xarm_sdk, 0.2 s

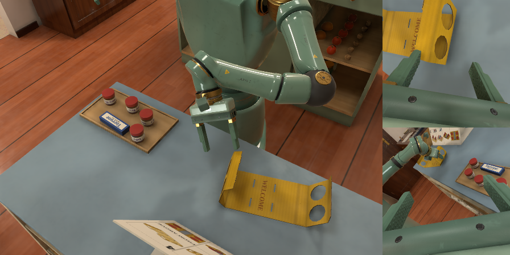R 373 -223 1094, 41 85 -34, 78 -52 -36, 110. L 530 322 877, 31 51 -80, 36 -84 -40, 77. Base. Camera 993 640 1568, -50 -45 -74, -64 77 -4
right.set_servo_cartesian([372.7, -223.2, 1094.1, -133.3, -60.3, 13.7])
right.set_gripper_position(850)
left.set_servo_cartesian([529.8, 321.5, 877.5, -153.3, -26.2, 10.6])
left.set_gripper_position(592)
base.move(0.0, 0.0, 0.0)

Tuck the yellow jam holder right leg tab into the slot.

right.set_servo_cartesian([372.8, -223.1, 1093.7, -133.2, -60.3, 13.6])
left.set_servo_cartesian([567.5, 336.0, 880.9, -152.1, -25.1, 10.0])
base.move(0.0, 0.1, 0.0)
